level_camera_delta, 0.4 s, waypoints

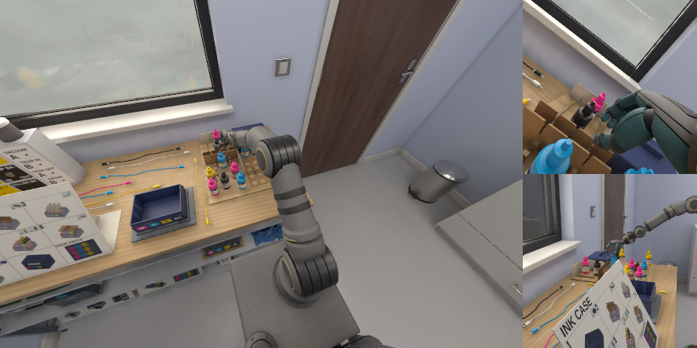R -184 576 667, -29 93 24, -28 -32 90, 19, tips 13 24 105, 20 55 105, 5 55 105. Base. Camera 710, 0 78 63, 100 0 0

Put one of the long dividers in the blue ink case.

R502573501502500502499t500500500i500500501 B500500500
